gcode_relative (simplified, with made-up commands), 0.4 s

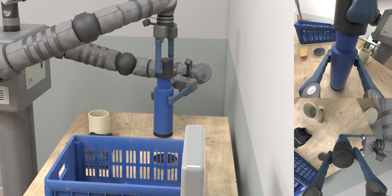R 595 63 1176, 0 1 -100, 36 93 0, 71. L 591 59 1055, -49 -85 -18, -87 50 0, 70. Camera 880 -1697 1656, -19 93 -32, 98 20 0

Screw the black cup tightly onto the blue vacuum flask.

T1 G91 G1 X0.2 Y0.2 Z-28.1 A0.0 B0.1 C7.7 S61.2
T2 G91 G1 X0.0 Y0.0 Z0.0 A0.0 B0.0 C0.0 S60.7
